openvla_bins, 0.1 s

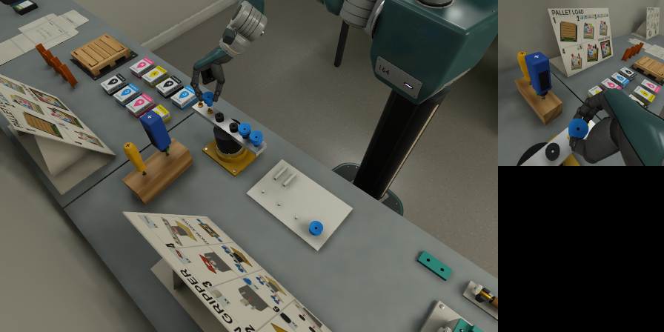R -114 -195 853, -4 88 48, -97 -16 20, 22, tips 14 27 124, 23 64 125, 6 65 124, -10 43 56, -22 42 51. Base. Camera 765, -6 -57 -82

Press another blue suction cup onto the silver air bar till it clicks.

128 130 128 130 129 128 21 128 128 128 128 128 128 128 128 128 128 128 128 128 128 128 128 128 128
